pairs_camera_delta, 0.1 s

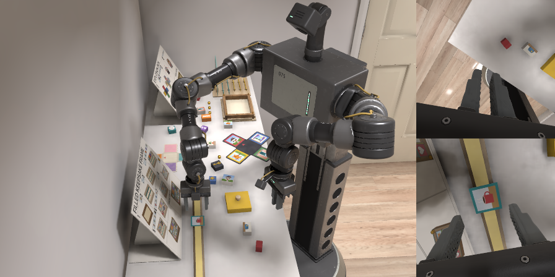R -45 264 1682, 3 79 61, 100 -5 2, 64. L 222 208 1390, 2 80 60, -43 -54 72, 13. Base. Camera 1321, -2 -80 -60

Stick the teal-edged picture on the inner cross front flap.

R: position x=+0 y=+5 z=+3 | L: position x=+0 y=+0 z=+0 rotation rx=-0.1 ry=+0.0 rz=-0.1 | base forward=+0 left=+0 turn_left=+0.0
